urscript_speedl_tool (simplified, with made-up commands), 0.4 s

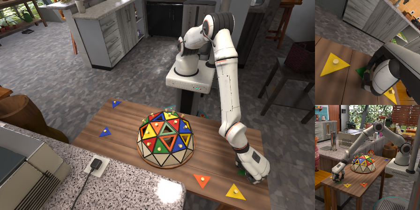R 399 781 315, 1 100 0, 80 -1 -61, 1, tips 24 49 155, 26 81 157, 9 61 105, -14 57 94, -30 55 84. Base. Camera 789, -3 70 71, 100 4 0

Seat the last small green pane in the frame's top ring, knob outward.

speedl(in_tool([-0.003, -0.007, -0.041, 0.00, 0.00, 0.00]), a=5)
rq_move(255)
set_thumb([0.001, 0.008, -0.001])
set_index([0.002, -0.008, -0.002])
set_middle([0.000, 0.000, -0.016])
set_ring([0.000, 0.000, -0.013])
set_little([0.001, 0.003, -0.012])
set_base([0.000, 0.000, 0.000])
